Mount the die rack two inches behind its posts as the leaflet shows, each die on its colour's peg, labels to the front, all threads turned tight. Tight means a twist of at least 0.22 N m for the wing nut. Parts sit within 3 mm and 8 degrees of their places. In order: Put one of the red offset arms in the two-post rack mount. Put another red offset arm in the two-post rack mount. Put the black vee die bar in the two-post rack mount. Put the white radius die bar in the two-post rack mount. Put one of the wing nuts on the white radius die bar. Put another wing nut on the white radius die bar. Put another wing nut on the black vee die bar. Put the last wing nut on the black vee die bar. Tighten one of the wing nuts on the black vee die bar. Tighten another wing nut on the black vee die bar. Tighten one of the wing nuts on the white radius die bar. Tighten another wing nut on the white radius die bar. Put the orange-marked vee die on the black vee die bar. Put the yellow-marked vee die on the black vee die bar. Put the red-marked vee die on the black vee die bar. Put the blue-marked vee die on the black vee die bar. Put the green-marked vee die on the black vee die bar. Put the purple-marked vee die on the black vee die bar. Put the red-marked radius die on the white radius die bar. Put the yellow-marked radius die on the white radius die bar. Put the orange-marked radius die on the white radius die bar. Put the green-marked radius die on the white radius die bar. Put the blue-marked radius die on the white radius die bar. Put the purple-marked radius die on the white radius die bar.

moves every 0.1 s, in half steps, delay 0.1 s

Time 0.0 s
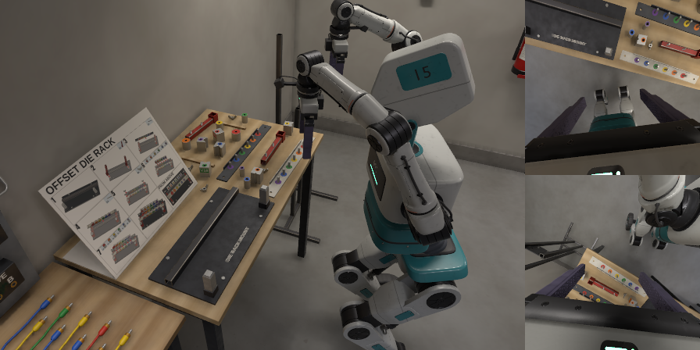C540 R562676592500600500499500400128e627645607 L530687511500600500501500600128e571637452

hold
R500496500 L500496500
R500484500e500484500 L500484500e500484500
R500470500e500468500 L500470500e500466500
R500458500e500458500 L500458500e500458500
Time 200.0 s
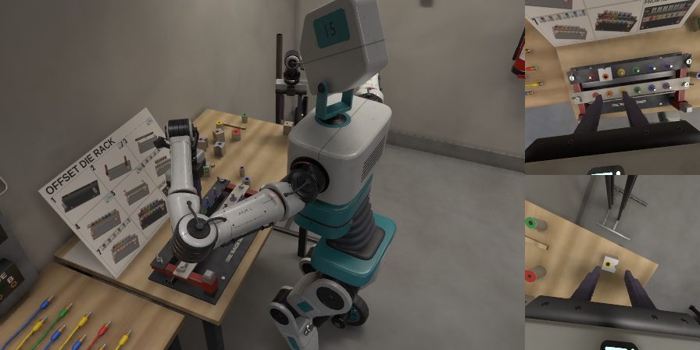C540 R526736630500600500599500484058e600677621 L445710465500600500539500592047e460664394

R496510510500524502500
R497504506
R498500502502502500500
hold
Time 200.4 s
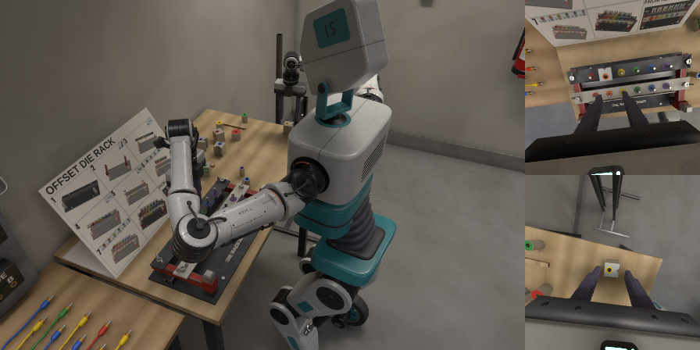C540 R525738633500600500595500468058e599678622 L445710465500600500539500592047e460664394

hold
hold
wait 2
R500514500500496500500
R500530498500494500500
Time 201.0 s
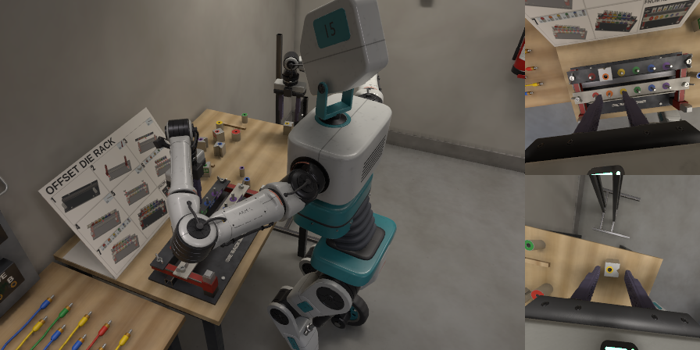C540 R525738632500600501595501469058e599678622 L445710465500600500539500592047e460664394

R502546498498494500500
R500554498
R500546500
R500532500
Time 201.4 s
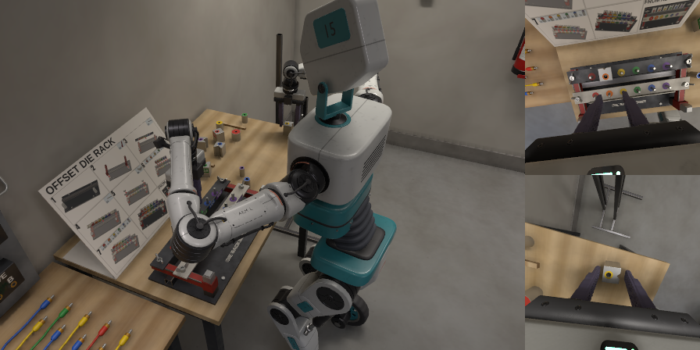C540 R525749632500600500596500472058e599681621 L445710465500600500539500592047e460664394

R500516500
hold
hold
R500500500502500500460
R500500500500500500460
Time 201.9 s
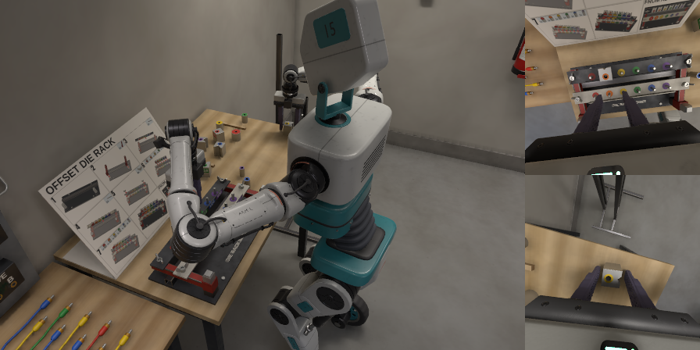C540 R525751632500600500596500472058e600681621 L445710465500600500539500592047e460664394

R500500500500500500460
hold
R502500500500500500460
hold
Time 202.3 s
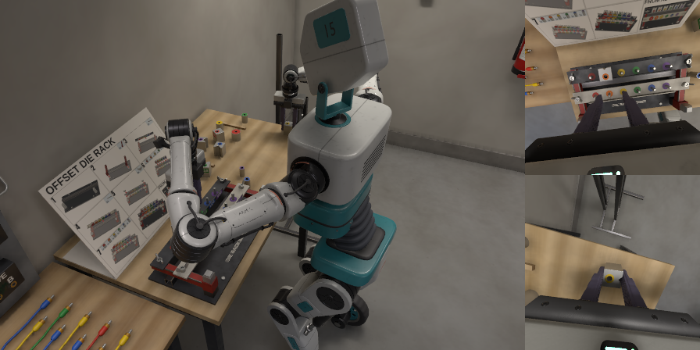C540 R525751632500600500596500472038e599681621 L445710465500600500539500592047e460664394

hold
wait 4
R500486500
R498474498500498500500e498486502
R486462486500490502500
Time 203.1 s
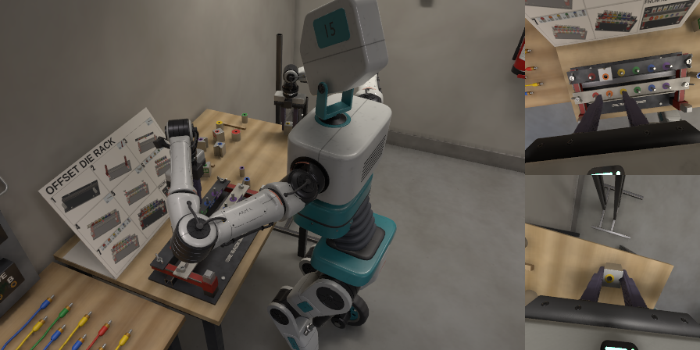C540 R525750632500600500596500472038e600680621 L445710465500600500539500592047e460664394

R474456472500478500500
R456460448500460500500
R438466429500444500500
R430468418500436500500
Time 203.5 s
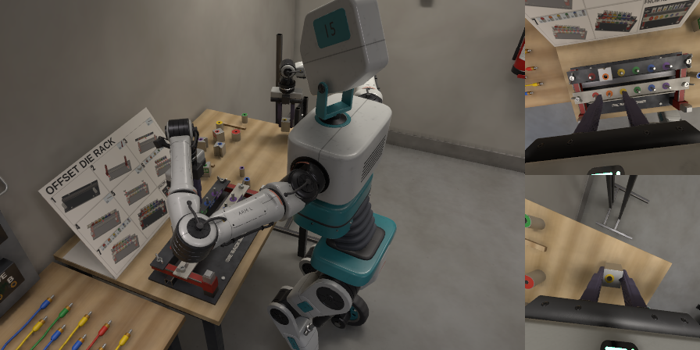C540 R518742624500600500600500496038e591678623 L445710465500600500539500592047e460664394

R427466413500432500500
R425466411500430502500
R425466409500430502500
R427466411500432500500e407482485
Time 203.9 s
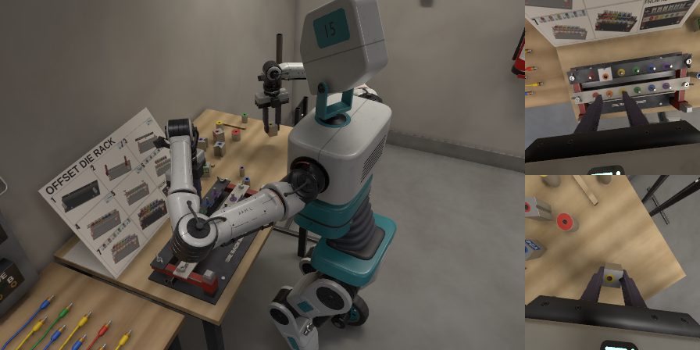C540 R501735604500600500588500547038e571677622 L445710465500600500539500592047e460664394

R427466411500432500500e404480477 Le502494498
R427466411500432502500e406482469
R427466411498432502500e407482461
R425466413498432502500
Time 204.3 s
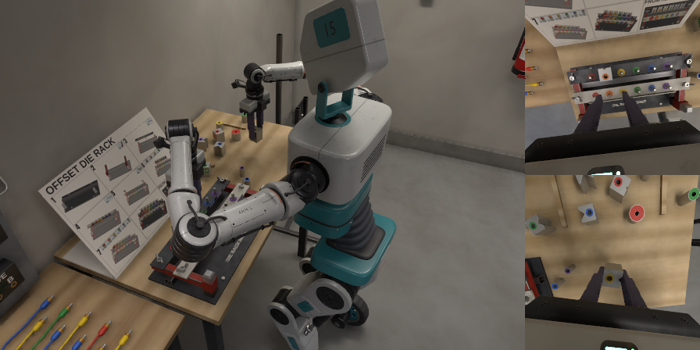C540 R485728584500600500552500586038e549673615 L445711465500600500539500592047e460663394

R425466411500430502500
R427466411500430502500
R427466411500432502500
R427466413500432502500
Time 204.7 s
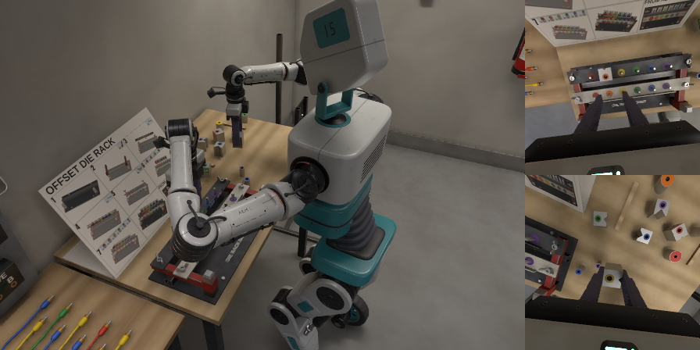C540 R471722567500600500507500600038e534670605 L445710465500600500539500592047e460663394

R427466413500432502500
R433470423500438502500
R444474434500448502500
R461480455499464504500
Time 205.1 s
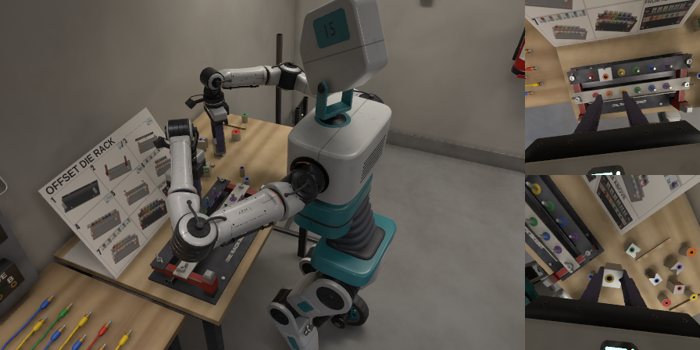C540 R453715546501600499452501588038e516664580 L445710465500600500539500592047e460663394

R478486474499480504500
R489492492500490502500
R496496499
hold
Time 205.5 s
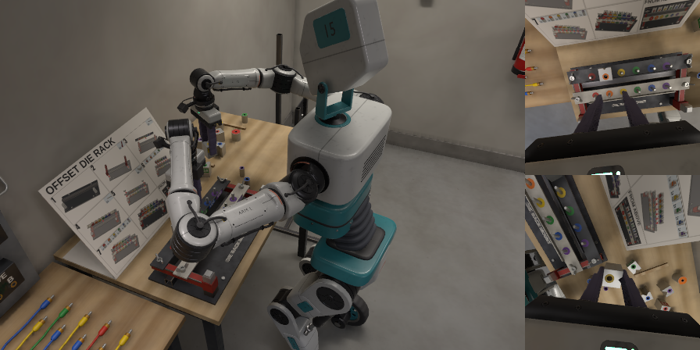C540 R449713541500600499440501580038e514663576 L445710465500600500539500592047e460663394

hold
B500500504
B500500514
B500500527
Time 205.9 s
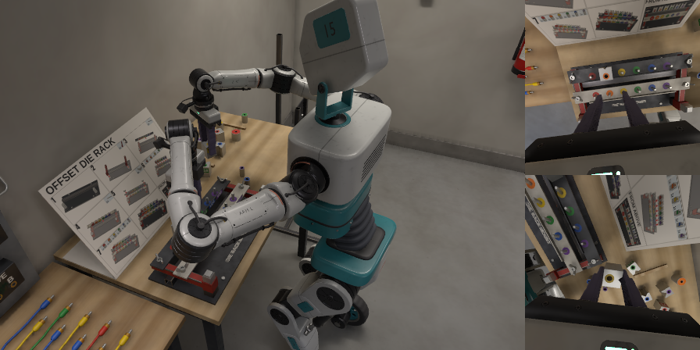C540 R448713539500600499439501579038e512663575 L445710463500600500537500593047e462663392

R501496496 B500500541
L501500496 B500500553
B500500561
R500496498 B500500567
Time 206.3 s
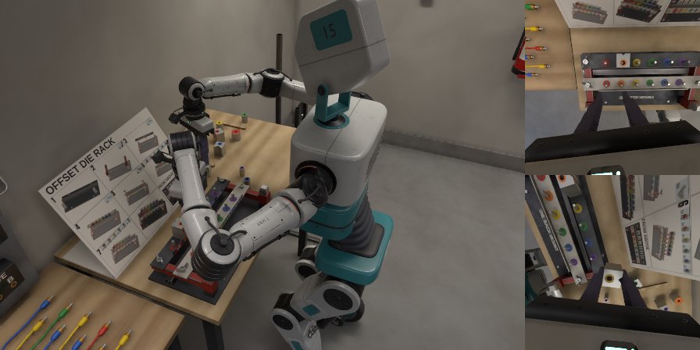C540 R441713521500600499427501568038e499663566 L451710445500600500523500597047e478663378

L502500500500498500500 B500500570
B500500570
B500500567
B500500561
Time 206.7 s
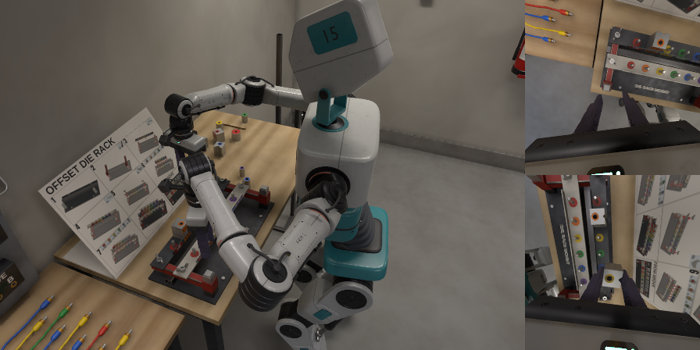C540 R437713494500600499414501551038e484663551 L463711422500600500500500600047e504663362

B500500552
B500500540
R500498502 B500500527
L500498502 B500500513
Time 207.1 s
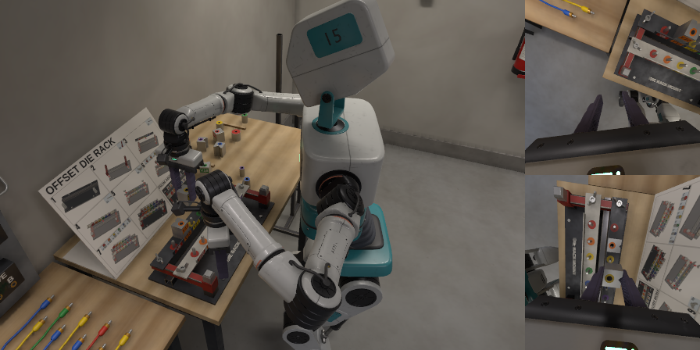C540 R438713478500600499408500540038e476663540 L472711410500600500487500599047e521663356

R499498504 L497498504500502500500
hold
L500500500
hold
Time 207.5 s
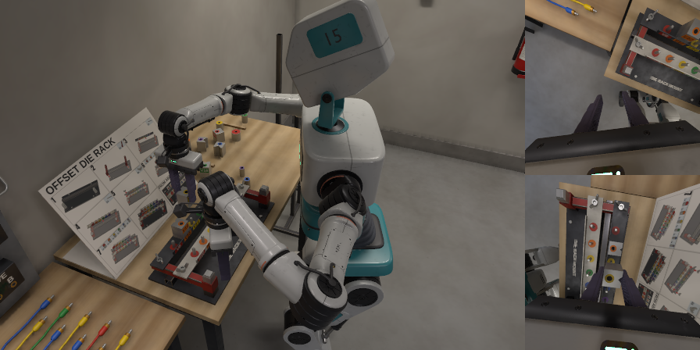C540 R437713478500600499408501539038e476663541 L472710410500600500488500599047e521663356

hold
R502496500
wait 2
R500508500
R500520500
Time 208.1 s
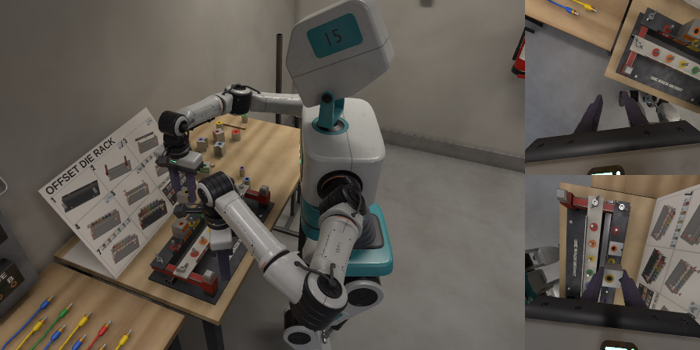C540 R438713478500600499408500539038e476663541 L472710410500600500488500599047e521663356

R500538502
R500548502
R500542502
R500526500
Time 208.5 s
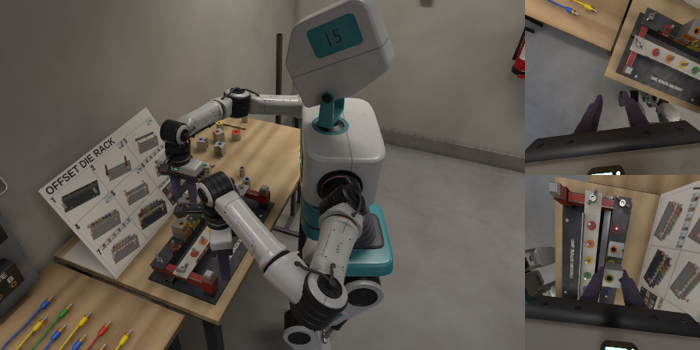C540 R438722478500600499408500539038e475667542 L472710410500600500488500599047e521663356

R502510500
hold
hold
hold
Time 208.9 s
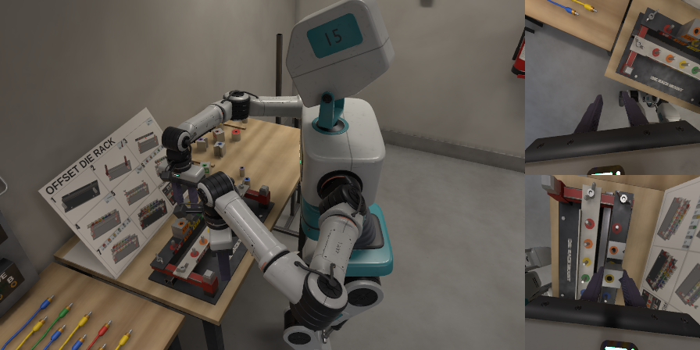C540 R438726478500600499408501539038e475669543 L472710410500600500488500599047e521663356

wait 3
R500504498502502502500
R498512498
R498518500
R500518500
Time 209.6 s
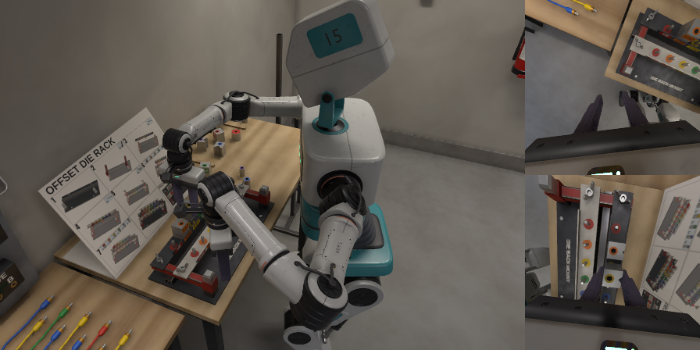C540 R437728478499600500408499540038e475671543 L472710409500600500488500599047e521663356

R500522500
R500526500
R500522500
R500514500
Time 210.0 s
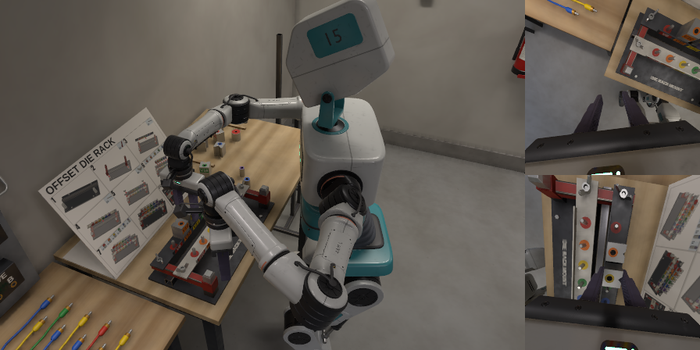C540 R437734478499600500408499540038e475674543 L472710410500600500488500599047e521663356

hold
hold
R500502500500500500510
R500502500500500500509
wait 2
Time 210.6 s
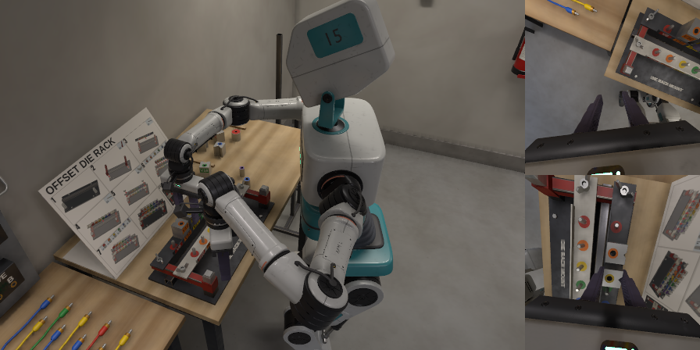C540 R437735478500600500408500540038e475674543 L472710410500600500488500599047e521663356

hold
hold
hold
hold
R500486500
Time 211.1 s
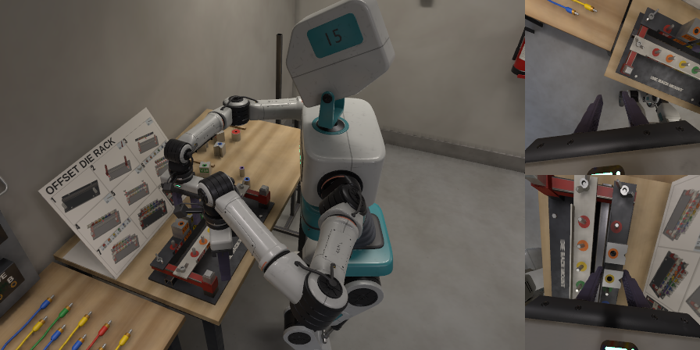C540 R437735478499600500408500540047e475674543 L472710410500600500488500599047e521663356

R502468500
R502450502500502500500
R501444508500504500511
R505458531502514500500
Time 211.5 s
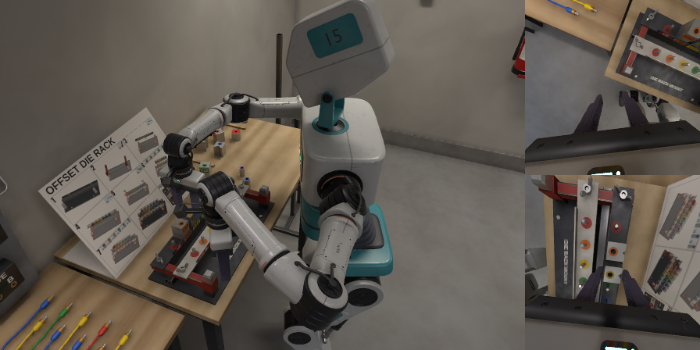C540 R437727478499600500409499541047e475669543 L472710410500600500488500599047e521663356

R511478558506524503500
R516492590507538505500
R521498613509548507500
R521500625509554509500e519486608
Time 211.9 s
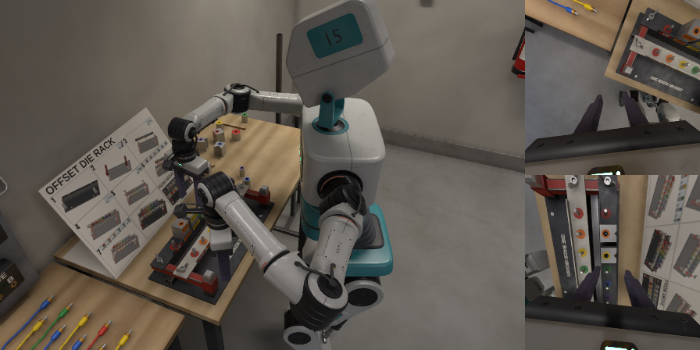C540 R440723494496600504421494561058e476667561 L472710409500600501488499599047e521663356

R522500627509556509500e530476606
R524500627507556509500e537482601
R522502629506556511500
R520506631506556513500
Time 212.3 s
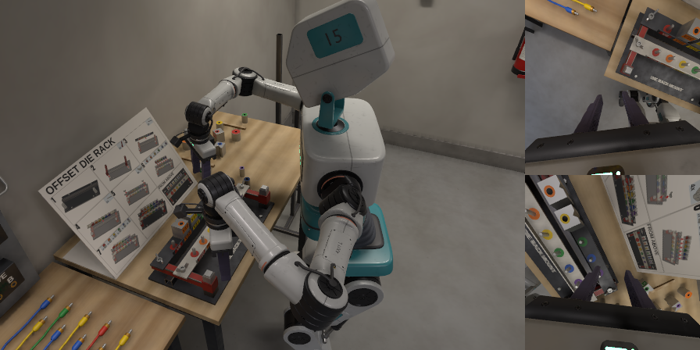C540 R445723522491599512454485587058e484664584 L472710409500600501488499599047e521663356

R518508630506556515500
R516510630506558515500
R514512630505558517500
R512516627505556519500
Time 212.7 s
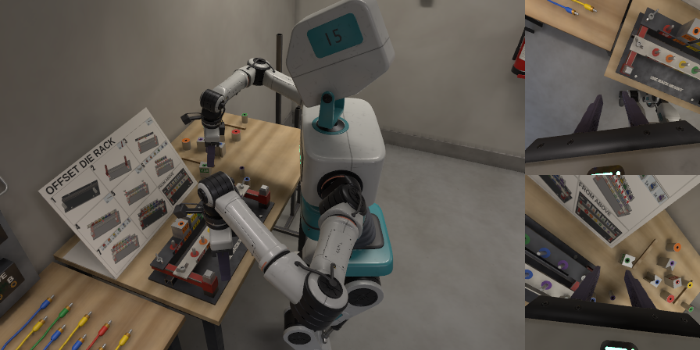C540 R449725551486597521498479598058e498666604 L472710410500600501488499599047e521663356

R510518627505556521500
R506522629502558523500e576514557
R504524628500558524500
R504524626500556526500
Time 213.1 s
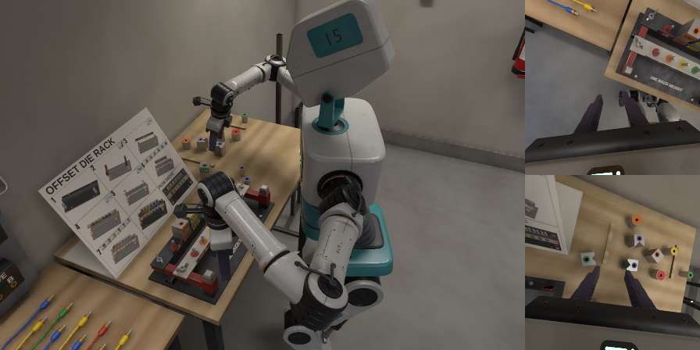C540 R450729579480593530544481588058e515670617 L472710410500600501488499599047e521663356

R505526624502554527500
R502524614500550526500
R500520599500544524500
R501512571499530516500
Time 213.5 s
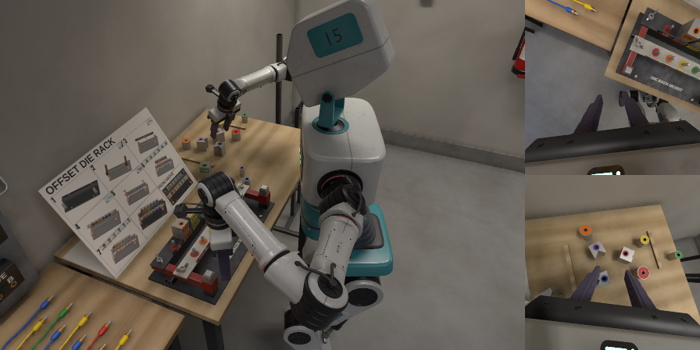C540 R451735606476589538577494563058e531675624 L472710410500600501488499599047e521663356

R501508543500518510500
R501504518
R499500504
R500498500500500500500
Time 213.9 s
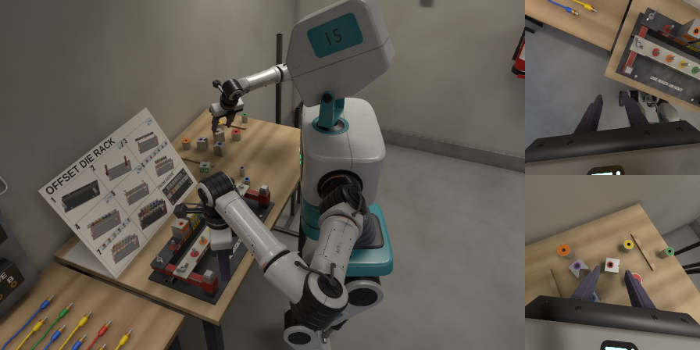C540 R451736614475588541585500553058e533676625 L472710410500600500488500599047e521663356

hold
hold
hold
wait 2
R497508504
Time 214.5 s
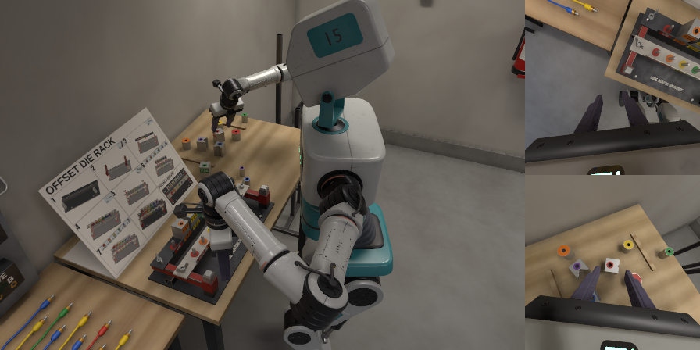C540 R451736614475588541585500553058e534676625 L472710410500600500488500599047e521663356

R494518509
R492532515
R487542518
R487542520
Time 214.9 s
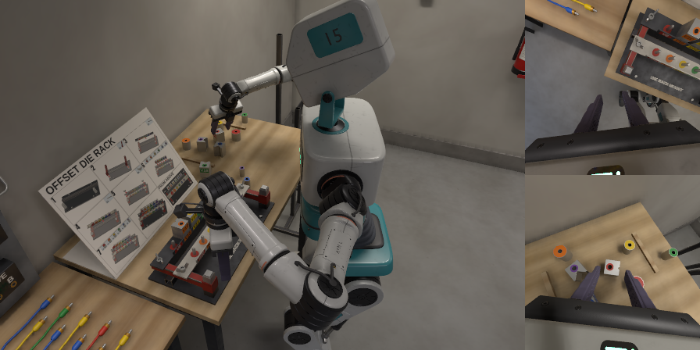C540 R450741617475588541585500553058e533676625 L472710410500600500488500599047e521663356

R489538518
R492530515
R494520509
R497510504
